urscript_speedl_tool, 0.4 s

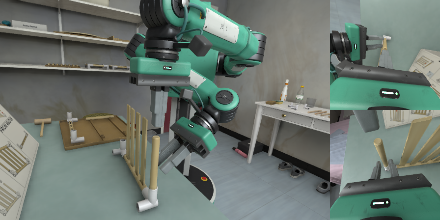R 10 218 353, -70 62 -36, -47 0 88, 25. L -8 111 341, 0 100 -1, -87 -1 -49, 0. Base. Camera 327, 2 25 97, 100 -7 0

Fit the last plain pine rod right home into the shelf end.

speedl(in_tool([-0.029, 0.101, -0.071, -0.01, -0.27, -0.02]), a=5) # right
rq_move(198) # right
speedl(in_tool([0.001, -0.002, -0.023, 0.00, 0.00, 0.00]), a=5) # left
rq_move(254) # left
set_base([0.000, 0.000, 0.000])
